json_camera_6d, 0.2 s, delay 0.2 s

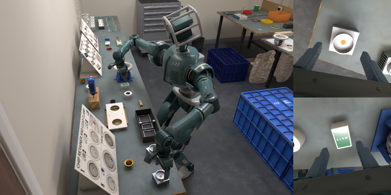R -176 -147 1761, 17 77 62, -40 -52 76, 56. L 72 343 1052, 0 82 57, -40 -52 75, 80. Base. Camera 971, 0 -82 -57
{"right": {"position": [-0.176, -0.147, 1.761], "rotation": [-0.904, 0.369, -0.218, -0.395, -0.521, 0.756], "gripper": 0.056}, "left": {"position": [0.072, 0.343, 1.052], "rotation": [-0.917, 0.231, -0.324, -0.398, -0.524, 0.753], "gripper": 0.080}, "base": [0.000, 0.000, 0.000]}

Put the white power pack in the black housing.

{"right": {"position": [-0.176, -0.147, 1.760], "rotation": [-0.903, 0.369, -0.221, -0.398, -0.520, 0.756], "gripper": 0.056}, "left": {"position": [0.068, 0.375, 1.075], "rotation": [-0.918, 0.232, -0.323, -0.398, -0.524, 0.753], "gripper": 0.080}, "base": [0.000, 0.000, 0.000]}
